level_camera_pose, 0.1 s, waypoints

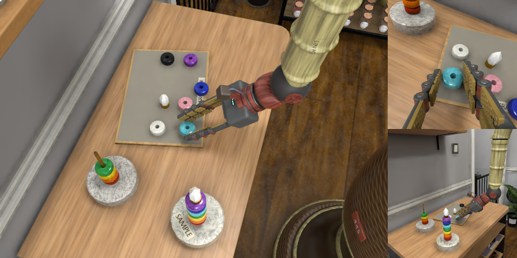R -38 776 450, -77 64 2, -13 -18 97, 39. Camera 830, -3 87 49, 100 4 0
R490694362423564502487482597039

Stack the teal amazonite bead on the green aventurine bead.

R485684359424564502487482597031
